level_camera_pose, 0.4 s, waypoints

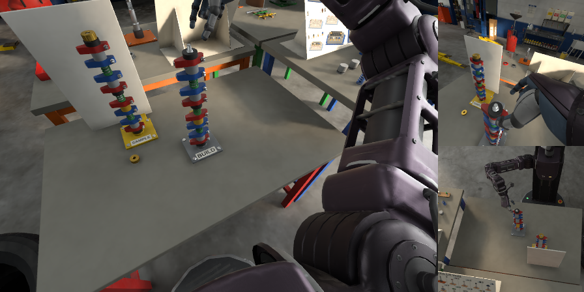R -43 156 438, -44 87 -24, -47 0 88, 35, tips 13 7 105, 12 71 105, 6 36 59, -8 34 51, -18 33 47. Base. Head -28 52. Camera 1265, 0 79 61, 100 0 0
R489539359456587476453500588035t500500500i500500500m500500500r500500500l500500500 B500500500 E500500

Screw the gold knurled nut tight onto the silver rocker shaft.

R477540371466592484456500590035t499500500m500500503r500500503l500500501
